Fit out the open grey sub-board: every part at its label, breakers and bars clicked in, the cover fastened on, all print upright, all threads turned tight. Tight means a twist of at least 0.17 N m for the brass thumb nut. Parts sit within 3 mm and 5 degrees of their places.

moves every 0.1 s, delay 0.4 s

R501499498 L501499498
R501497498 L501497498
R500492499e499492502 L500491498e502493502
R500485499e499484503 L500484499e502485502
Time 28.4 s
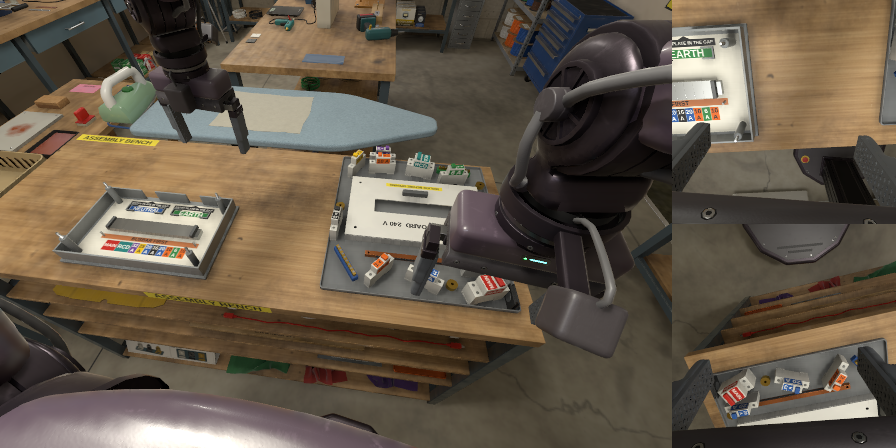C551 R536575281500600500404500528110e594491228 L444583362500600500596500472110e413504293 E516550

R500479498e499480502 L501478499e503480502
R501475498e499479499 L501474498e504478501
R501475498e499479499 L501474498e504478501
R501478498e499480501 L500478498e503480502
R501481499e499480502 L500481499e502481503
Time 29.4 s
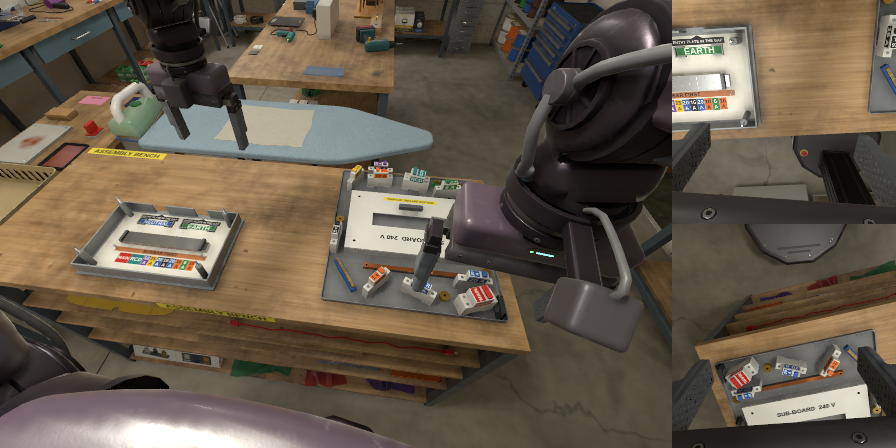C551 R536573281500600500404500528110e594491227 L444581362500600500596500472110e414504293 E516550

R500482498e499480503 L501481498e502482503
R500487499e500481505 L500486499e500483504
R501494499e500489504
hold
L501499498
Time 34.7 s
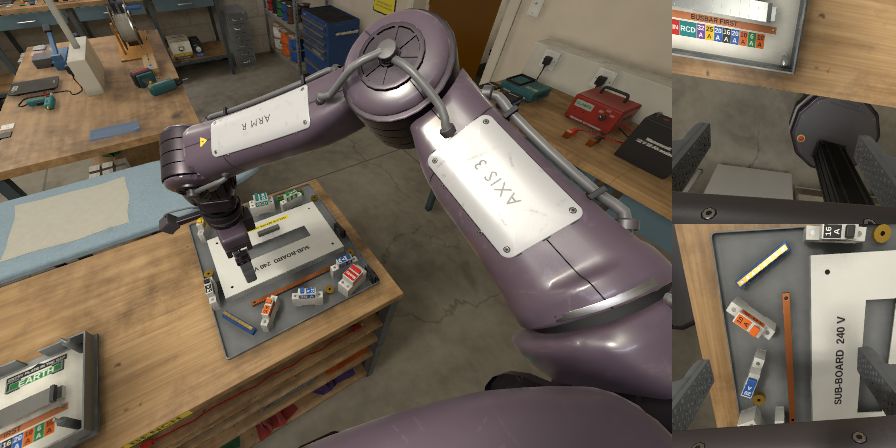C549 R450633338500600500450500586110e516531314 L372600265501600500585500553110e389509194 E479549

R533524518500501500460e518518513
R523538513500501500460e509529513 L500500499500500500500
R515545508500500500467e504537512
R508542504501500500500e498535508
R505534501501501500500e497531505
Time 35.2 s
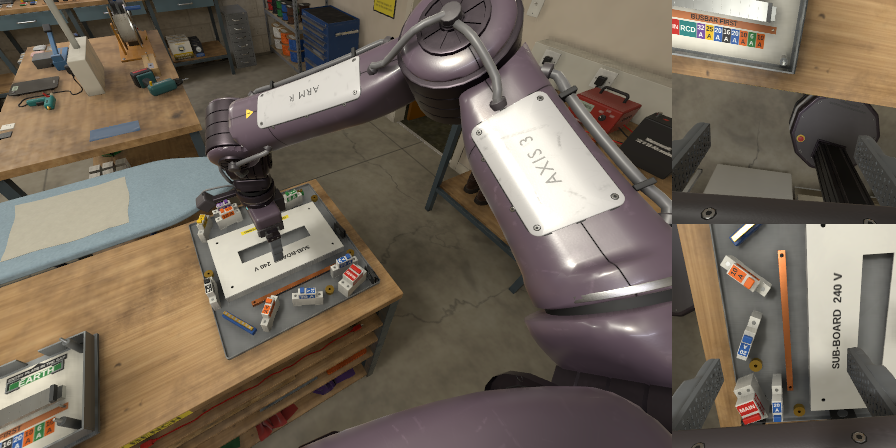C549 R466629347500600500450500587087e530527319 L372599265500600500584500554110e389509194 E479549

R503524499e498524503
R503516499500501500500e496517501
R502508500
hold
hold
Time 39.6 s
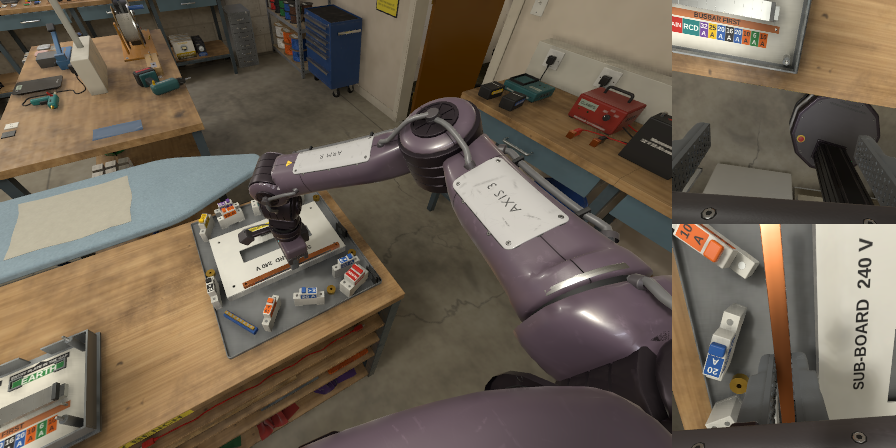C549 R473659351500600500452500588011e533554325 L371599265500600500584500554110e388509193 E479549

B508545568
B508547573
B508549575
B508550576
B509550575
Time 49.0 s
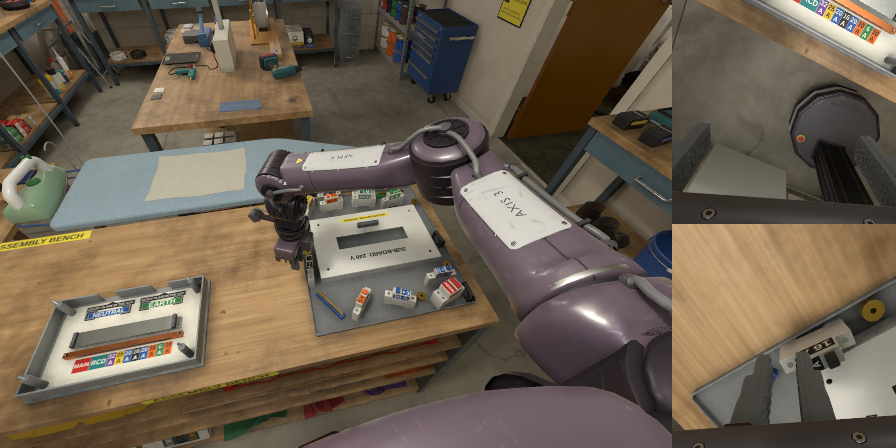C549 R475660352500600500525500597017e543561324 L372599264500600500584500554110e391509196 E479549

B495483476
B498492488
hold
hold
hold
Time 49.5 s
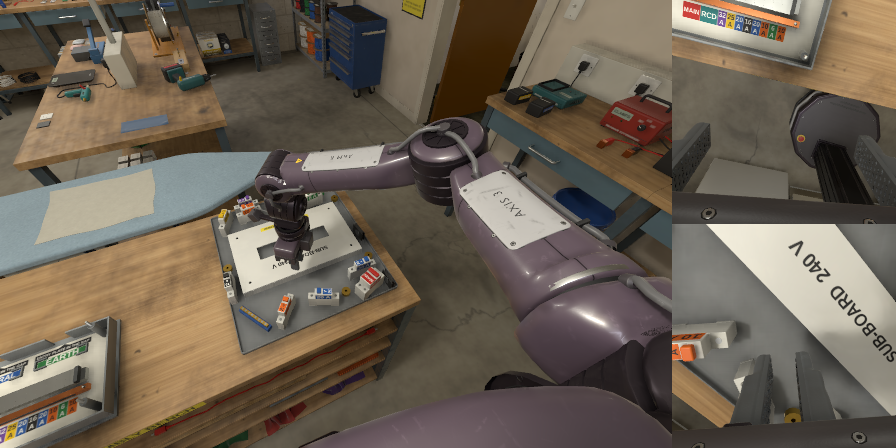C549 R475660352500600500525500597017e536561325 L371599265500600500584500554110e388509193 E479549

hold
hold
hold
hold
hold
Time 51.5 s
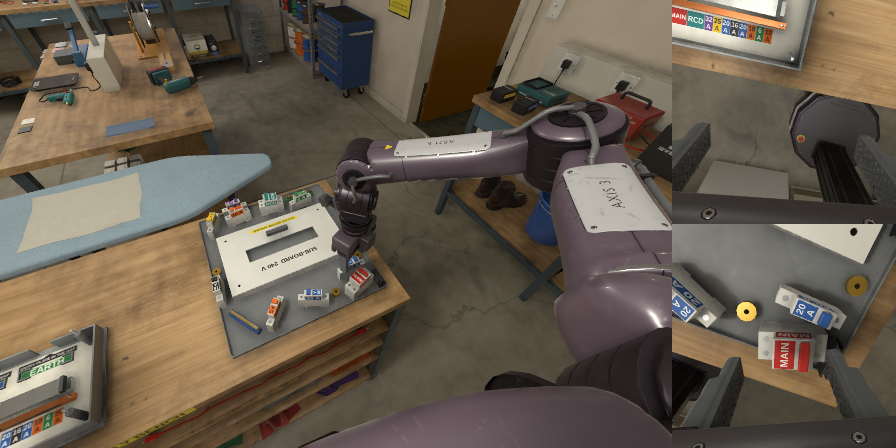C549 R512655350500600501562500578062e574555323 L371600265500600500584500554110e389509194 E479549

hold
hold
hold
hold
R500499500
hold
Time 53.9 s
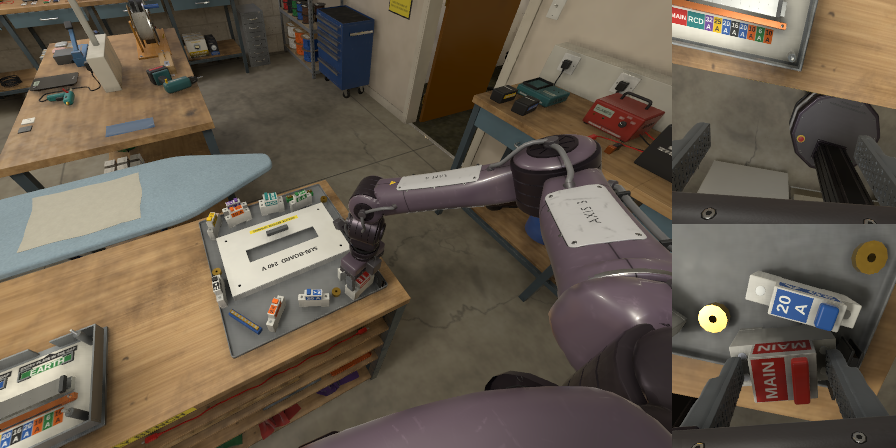C549 R517674349500600500571500571062e574565323 L372600265500600500584500554110e389509194 E479549

R501499499500500500490
R501499499500500500490
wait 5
R501485499
R501470499
R500458499
R501452499
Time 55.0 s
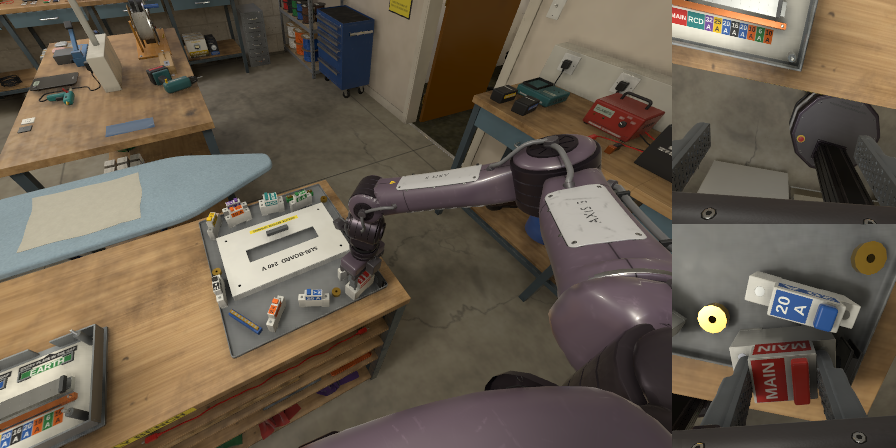C549 R517674349500600500571500571044e574565323 L372600265500600500584500554110e389509194 E479549

R501456499
R501467499e503483499
R500482499500500500500
hold
hold
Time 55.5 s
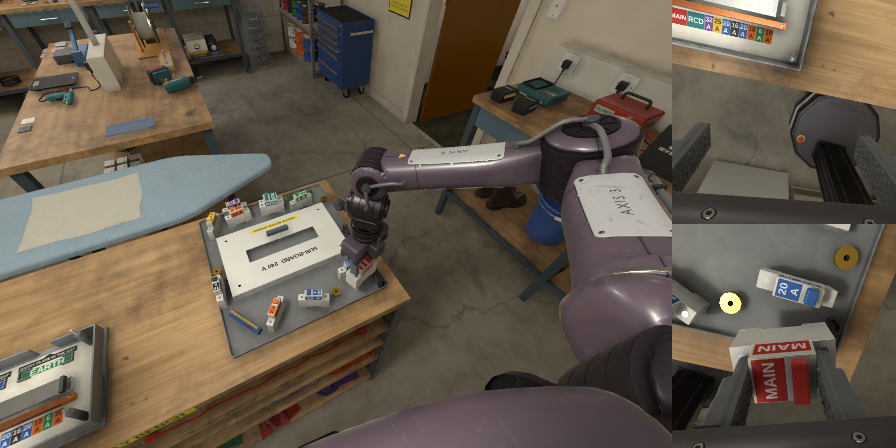C549 R517655349500600500570500571044e578557322 L372600265500600500584500554110e389509194 E479549

hold
hold
B501504505
B504511513
B507519523
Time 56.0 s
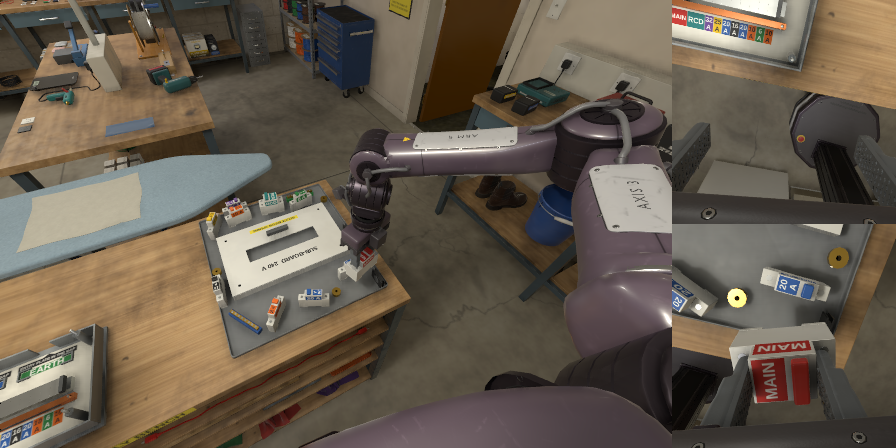C549 R516649349500600500570500571044e579552321 L372600265500600500584500554110e389509194 E479549

B509527533
B511534542
B513540549
B514546556
B515551562
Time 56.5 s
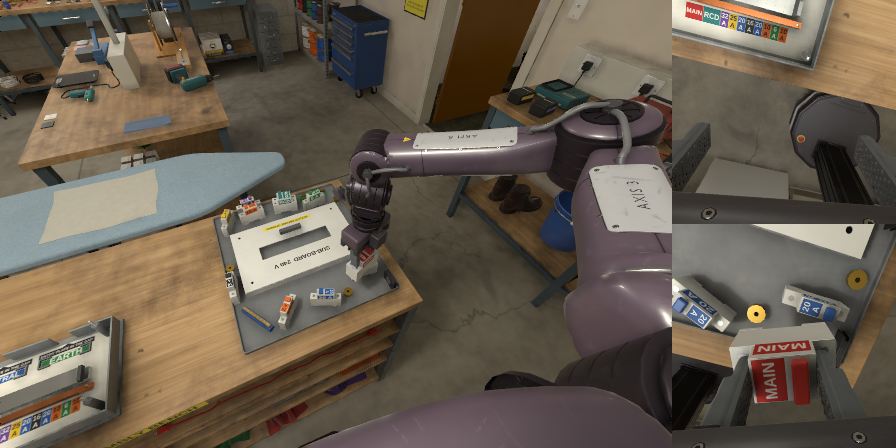C549 R515649349500600500571500571044e580553320 L371599265500600500584501554110e388509195 E479549

B516555567
B517558570
R499498498 B517560573
B517561575
B517561574
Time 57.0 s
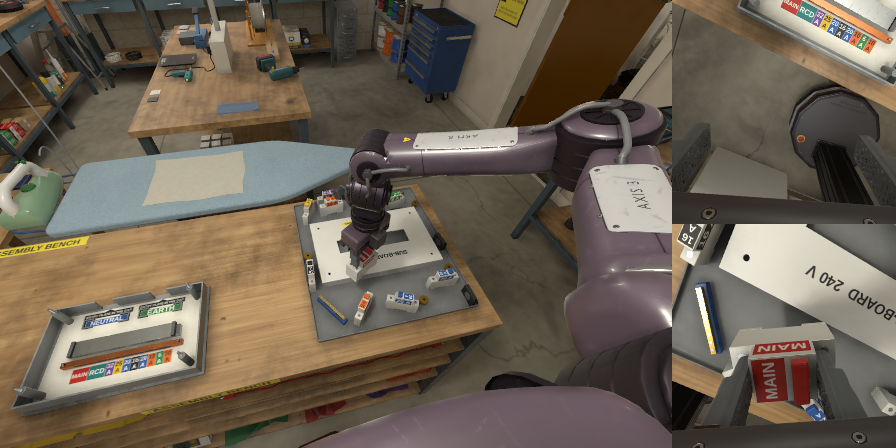C549 R516649348500600500570500571044e585553319 L371599265500600500584500554110e391509196 E479549

B517560572
B517557570
B516554567
B515550562
B513545555
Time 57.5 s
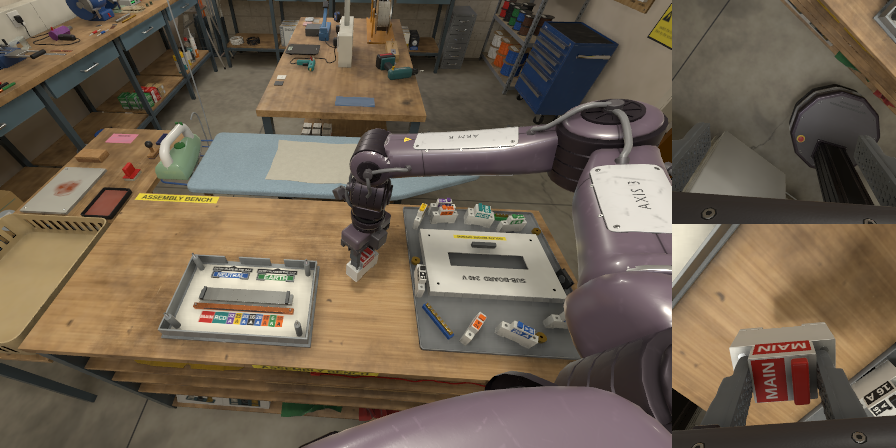C549 R517649348501600500570500571044e587552318 L372600264500600500584500554110e393509196 E479549

B512539548
B511533540
B509526532
B506518523
B503510513
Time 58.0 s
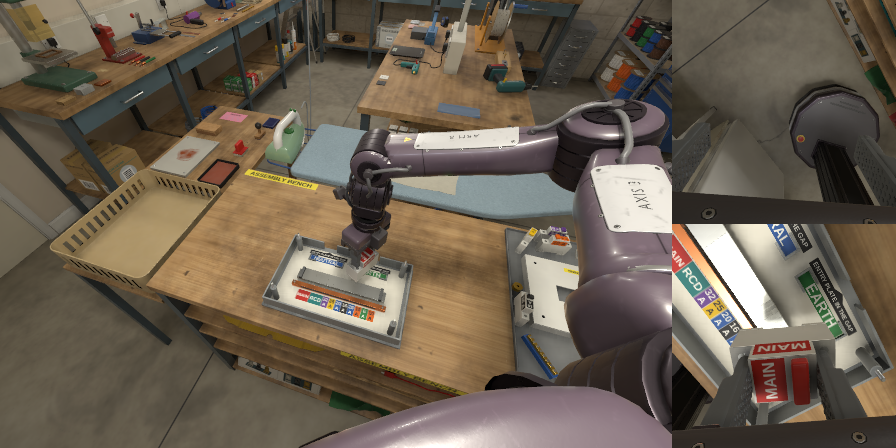C549 R517649349501600500570499571044e585552320 L372600265501600500584500554110e392509195 E479549

hold
hold
hold
hold
hold
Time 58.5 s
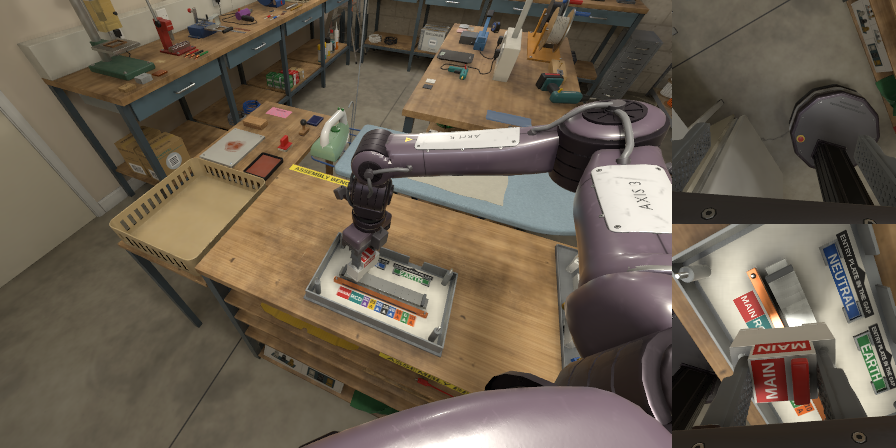C549 R518649349501600500571499571044e582553321 L373600265501600500584500554110e391508194 E479549

hold
hold
hold
hold
hold
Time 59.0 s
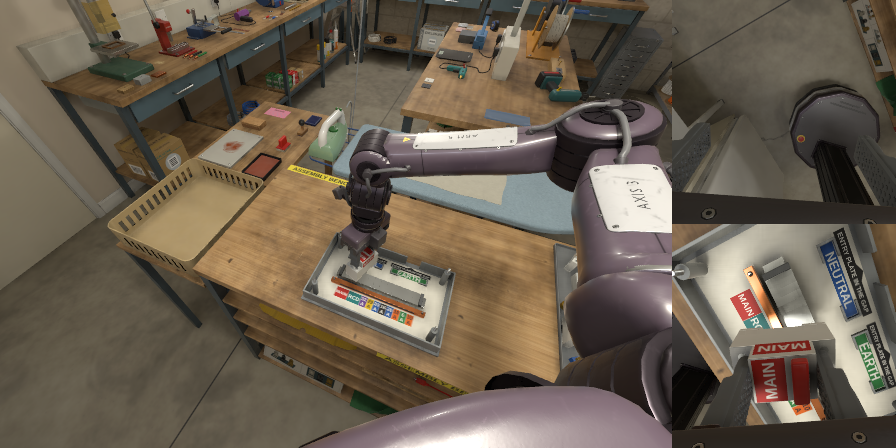C549 R516649349500600500570500571044e579553321 L371600265500600500584500554110e389509194 E479549

R500497501500521500500
R498494503500542500500e495497502
R498495503500548500500e493496502
R498496504500548500500e492494503 Le499501503
R498498504500548500500e492496503
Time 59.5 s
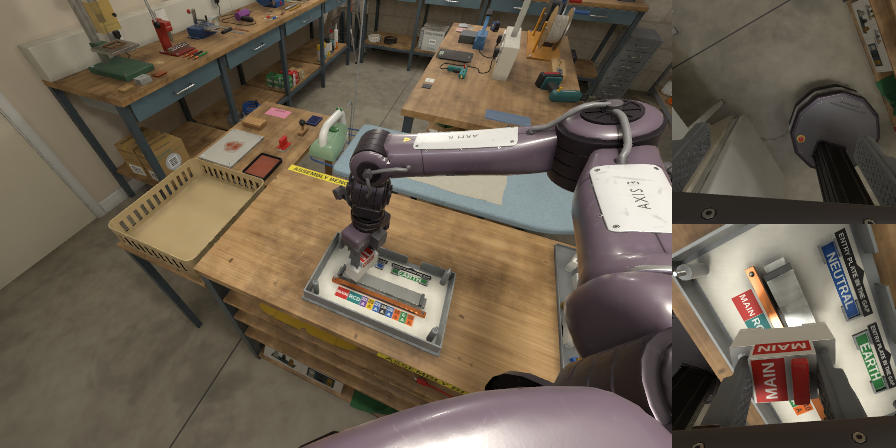C549 R516649349500600500574500568044e579553321 L371599265500600500584500554110e389509194 E479549

R498497505501549500500
R499499504500549500500e494500502
R498500504500549500500e494500503
R497499505500549500500e493504502
R498500504500549500500e492501502
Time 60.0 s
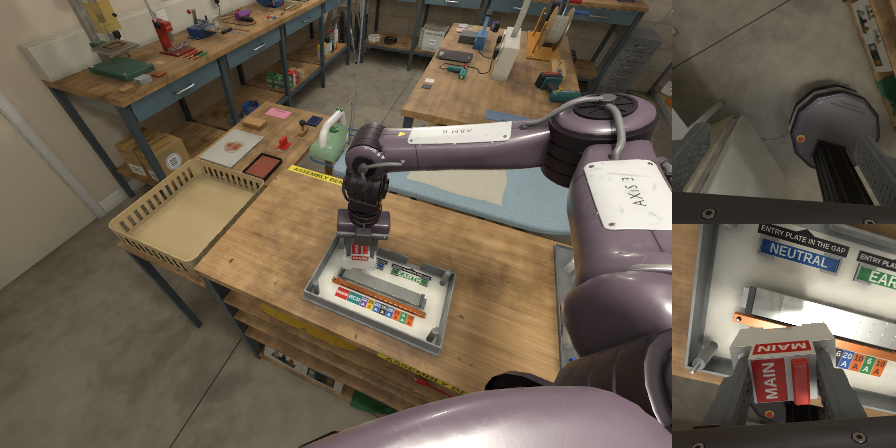C549 R515648352500600500596500473044e577553322 L372601265500600500584500554110e389509194 E479549

R499501504500549500500e493501502
R498500504501548500500e495505502
R499503502500548500500e496509502
R500505501500547500500e495503502
R500506501500537500500e495500503
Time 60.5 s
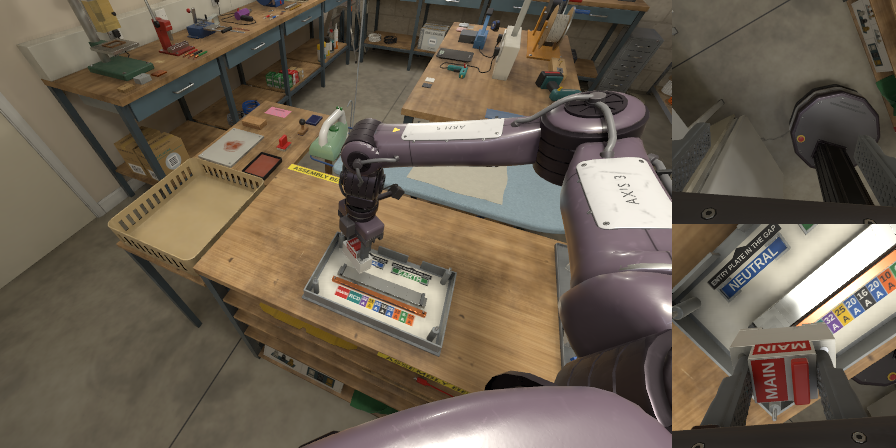C549 R513647354500600499544499410044e575551323 L372599265500600500584500554110e389509194 E479549

R501509500501525500500e496505502
R501519499500513500500e494510501
R501528498
R501526499
R501519499
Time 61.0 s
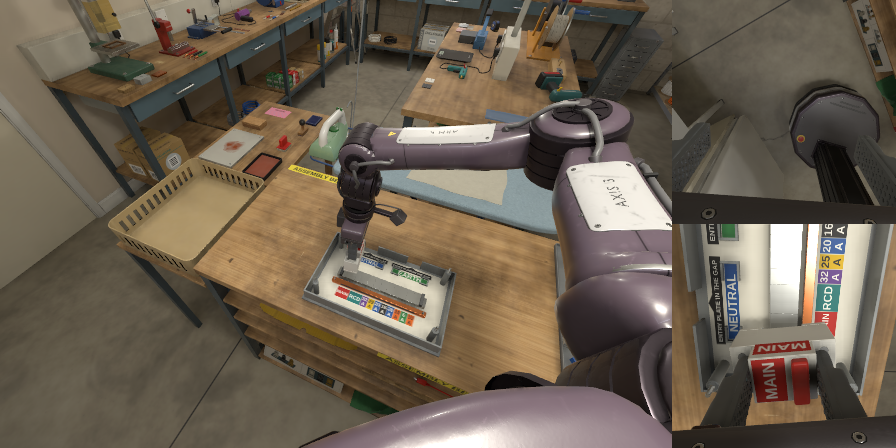C549 R512651356500600500462500408044e573554324 L372599265500600500584500554110e389509194 E479549

R501510499
hold
hold
hold
hold
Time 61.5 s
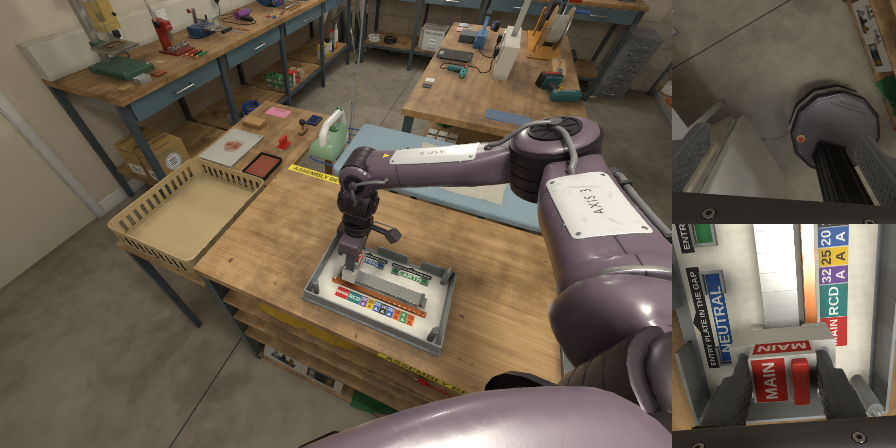C549 R512663356500600499459499409044e571559324 L372599265500600500584500554110e389509193 E479549

R500503501
R498506502501500501500
R497505501
R498503501
R499504500500501500500
R500505499
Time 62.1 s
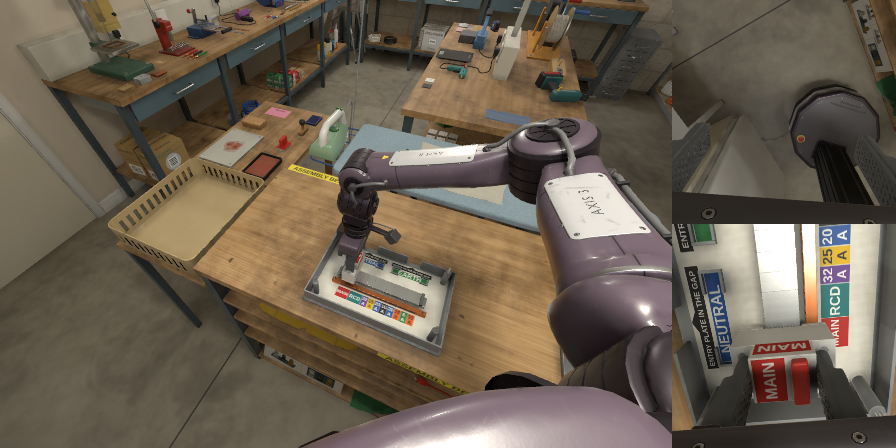C549 R512664356500600500459500409044e570560324 L372599265500600500584500554110e389509194 E479549

R501503497500500500500
R501501497
R501500497
hold
R501501499
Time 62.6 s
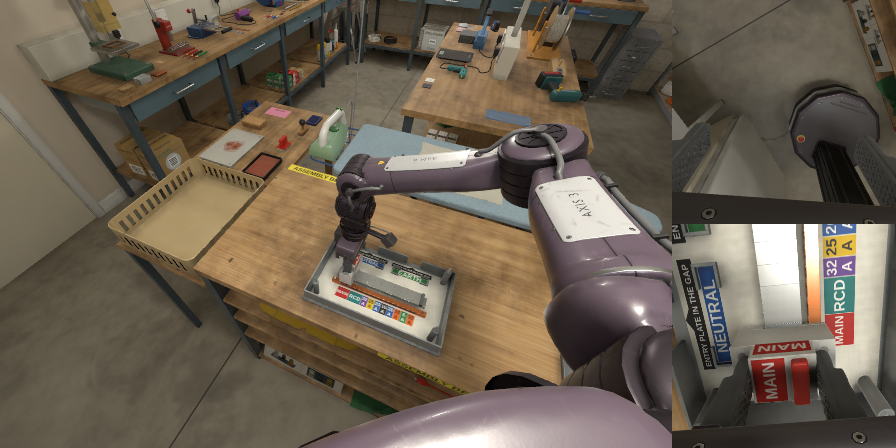C549 R511667357499600500458500409044e568562325 L372599265500600500584500554110e389509194 E479549

R501502500
hold
hold
R501505499
R501510499
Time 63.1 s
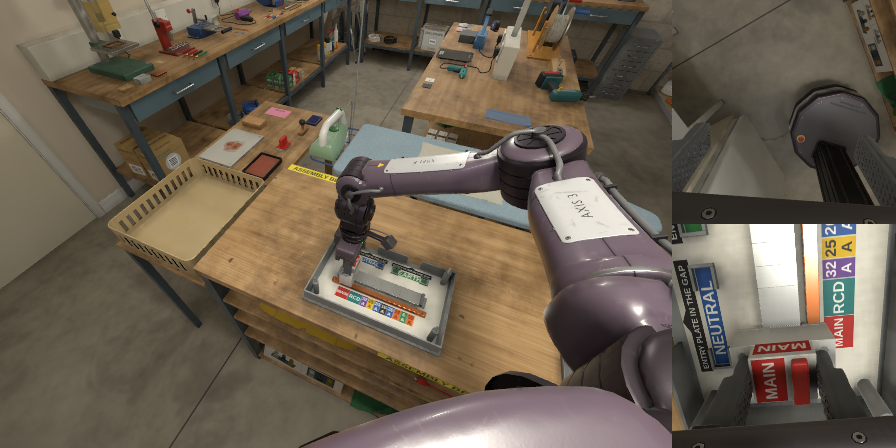C549 R511668356500600501458500409044e568563325 L372599265500600500584500554110e389509194 E479549

R501513499
R502515499
R502516499
R502514499
R502508499
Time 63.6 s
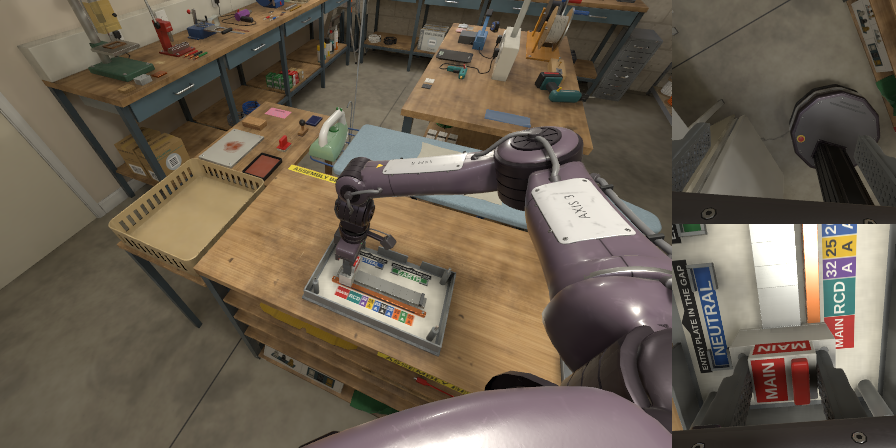C549 R511669358500600500458500409044e567563326 L372599265500600500584500554110e389509195 E479549

R502502499
R501499499
R501496499
hold
hold
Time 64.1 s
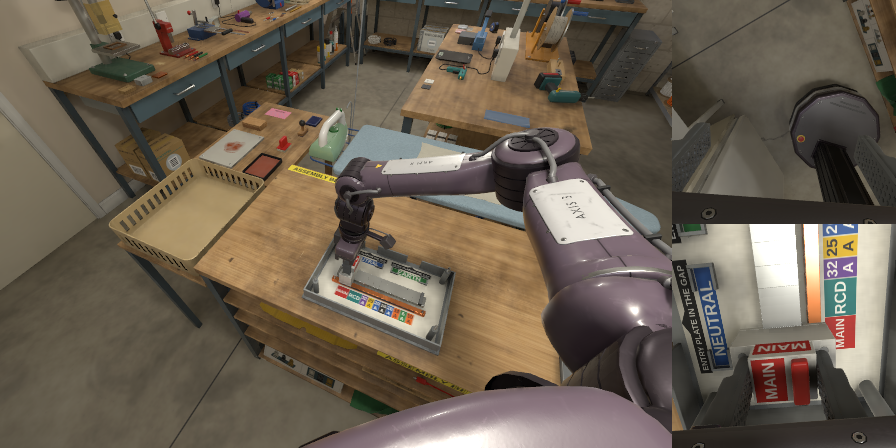C549 R510669358500600500458500409044e567564326 L371600266500600500584500554110e389509196 E479549

hold
hold
R501496499500500500510
hold
hold
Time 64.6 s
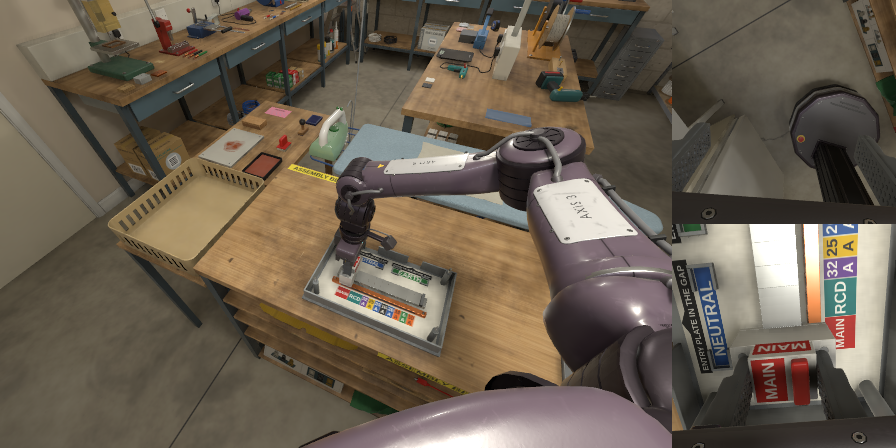C549 R511669356500600500458500409044e568563324 L372599265500600500584500554110e389508193 E479549

hold
hold
hold
hold
hold
R501490499
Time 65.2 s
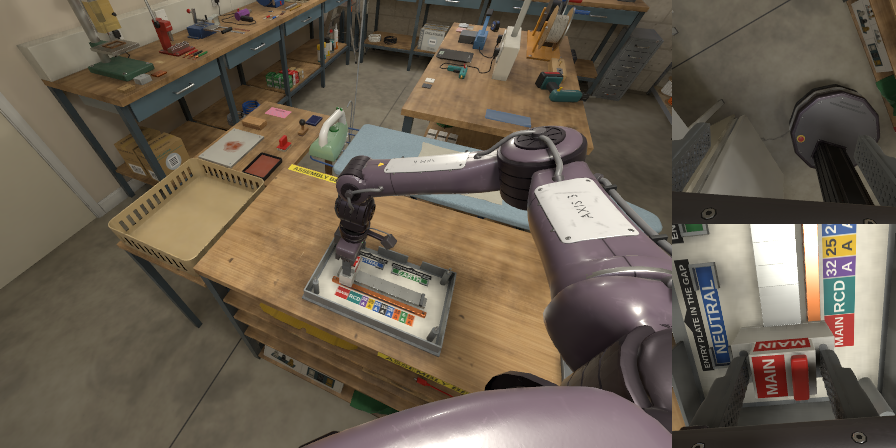C549 R511668357500600501458500409054e568563325 L372599265500600500584500554110e389509194 E479549

R501480498
R501476499
R502478498
R501486499
hold
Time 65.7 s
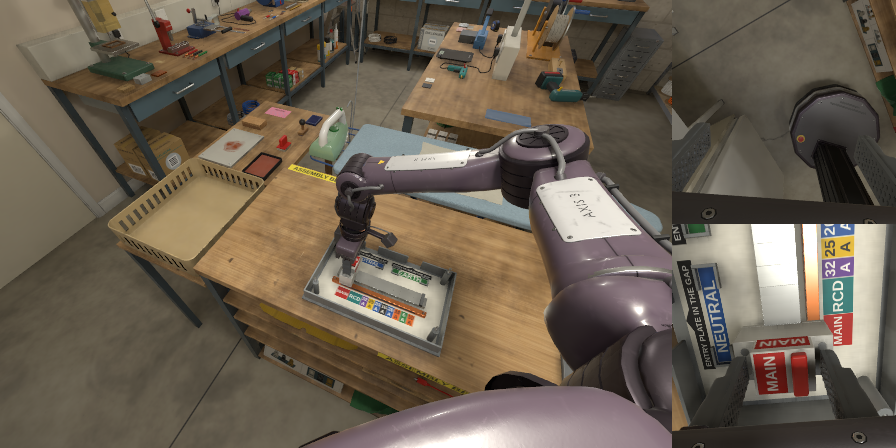C549 R511664357500600501458500409054e570561324 L372599265500600500584500554110e389509194 E479549

hold
hold
hold
B497497501
B492493503
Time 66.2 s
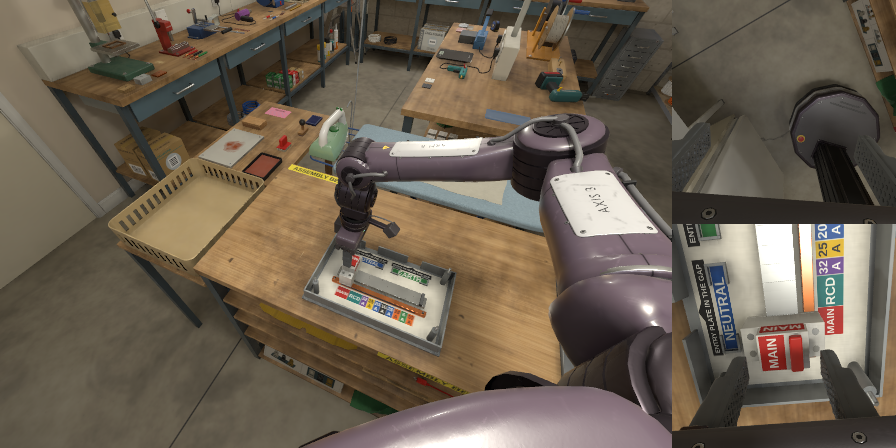C549 R511658357500600500458500409054e571558324 L372599265500600500584500554110e389509194 E479549

B486487506
B481482508
B475477509
B470472511
B466468513
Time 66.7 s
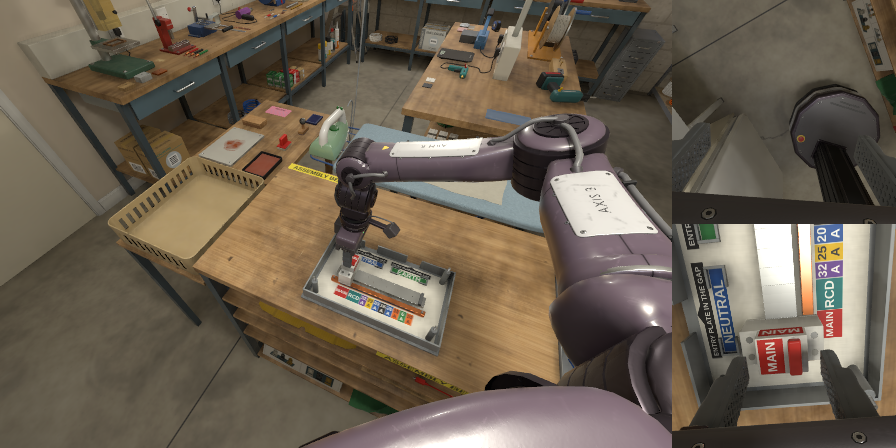C549 R511658356500600500458500409054e572558324 L372600264501600500584500554110e390508193 E479549

B463465515
B459462516
B456458517
B454455518
B452454518
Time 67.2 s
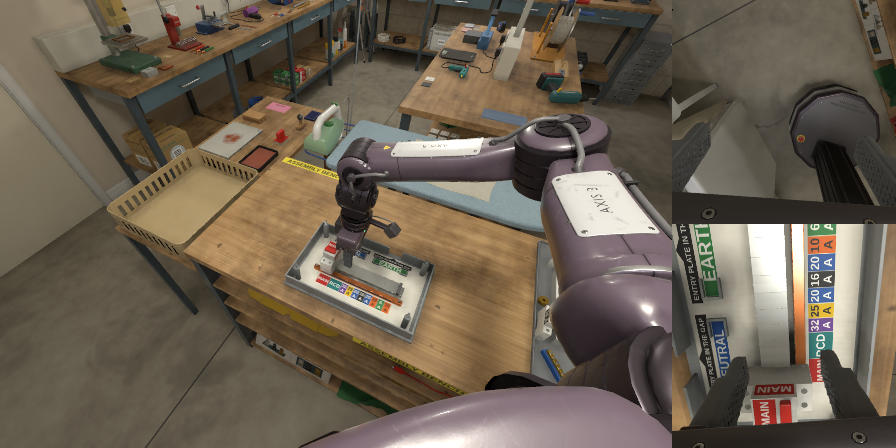C549 R511658357500600500458500409054e572558324 L372599265500600500584500554110e389509193 E479549

B450453519
B449452520
B450452520
B451453519
B452454519
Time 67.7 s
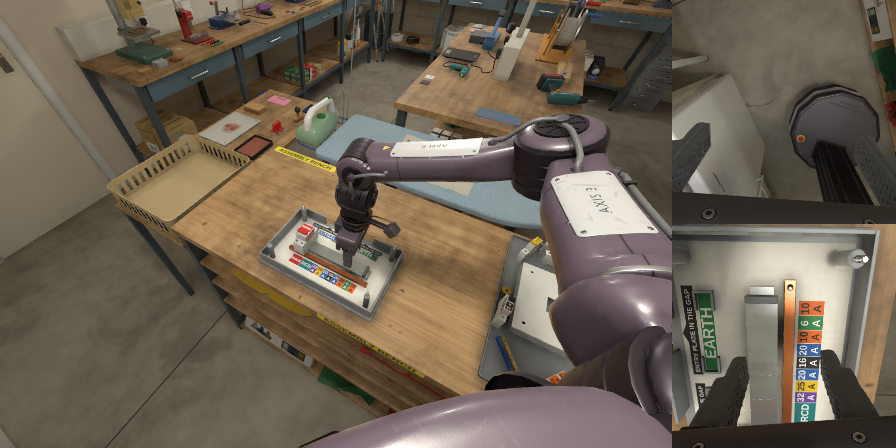C549 R511658357500600500458500409054e569558326 L372599265500600500584500554110e386509196 E479549

B453455518
B455457517
B458460516
B462464515
B466468513
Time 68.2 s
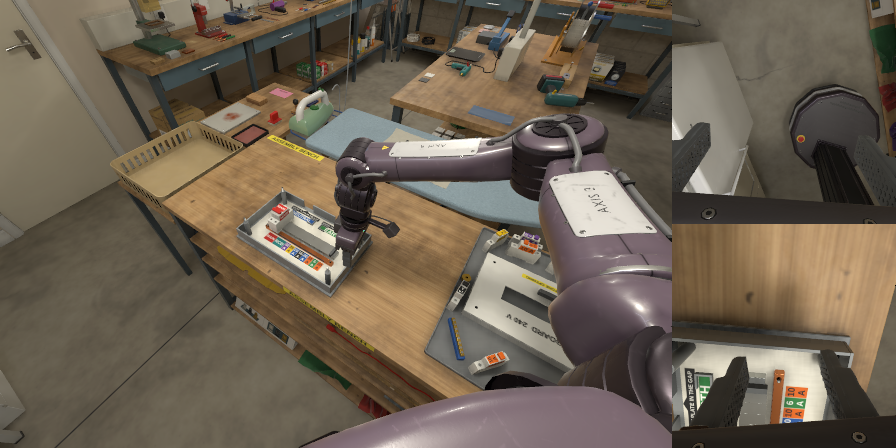C549 R511658357500600500458500409054e568559326 L371599265500600500584500554110e386509197 E479549

B470472512
B474476510
B480481508
B485486506
B491492504
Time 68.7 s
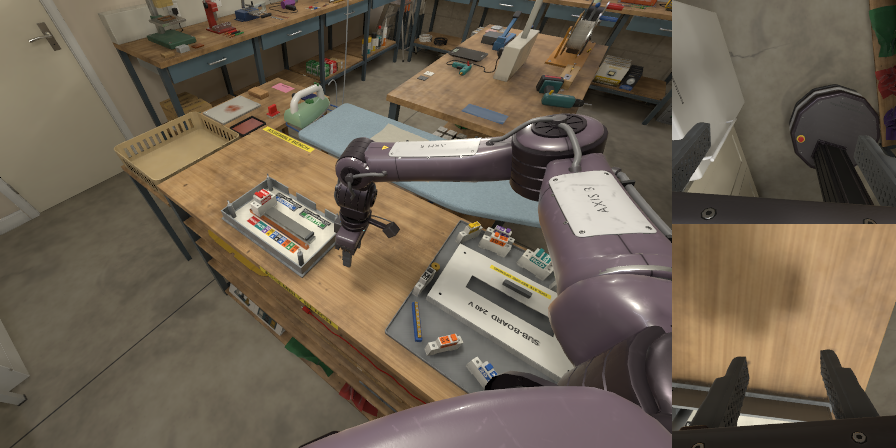C549 R510658357500600500458500409054e568559326 L371599265500600500584500554110e386509196 E479549

B496497501
hold
hold
hold
hold
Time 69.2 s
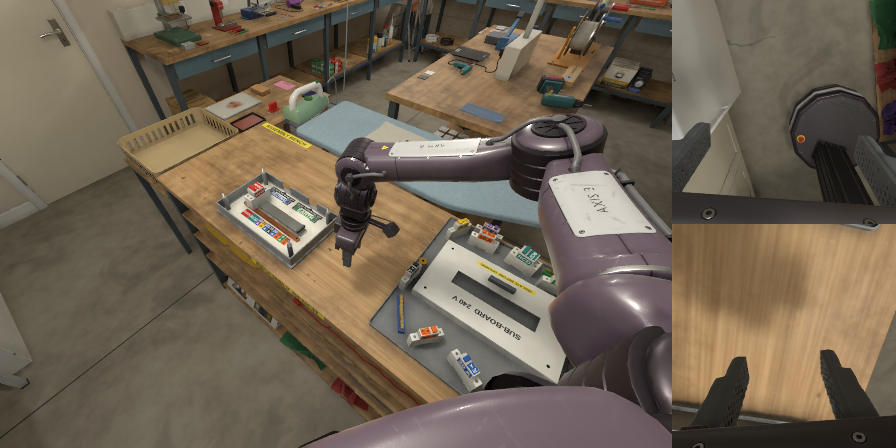C549 R510658357499600500458500409054e569559325 L371599265500600500584500554110e388509195 E479549

hold
hold
hold
hold
hold
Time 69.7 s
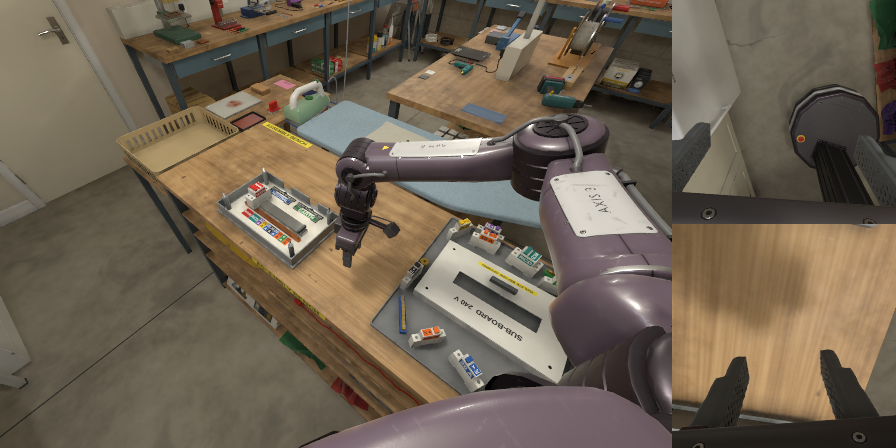C549 R511658357500600500458500409054e571558324 L372599265500600500584500554110e389509194 E479549

R512490500500510500508
R527482500500520500500
R544484502500523500500
R557491503500523500500
R562496503500523500500
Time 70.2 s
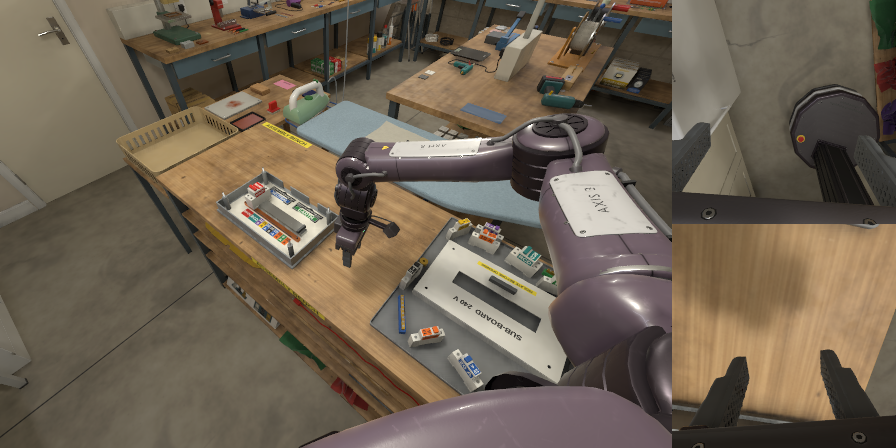C549 R511657357500600500456500410054e571558324 L372599265500600500584500554110e389509194 E479549

R562498503500523500500e536497479
R562499504500524500500e533498477
R561499504500524500500e529499477
R562500503500523500500
R562500503500523500500
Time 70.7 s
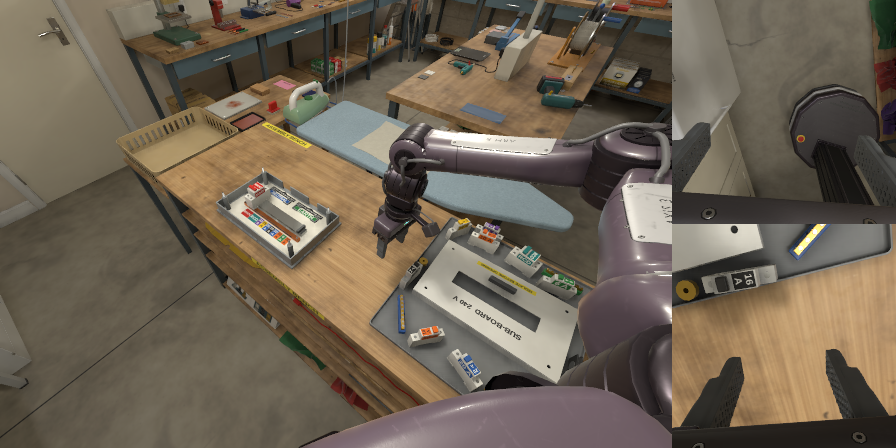C549 R538651358500600501422500438062e590557316 L371599265500600500584500554110e389509194 E479549

R562499503500523500500
R561499503500523500500
R561500503500523500500
R561499503500523499500
R561499504500523499500
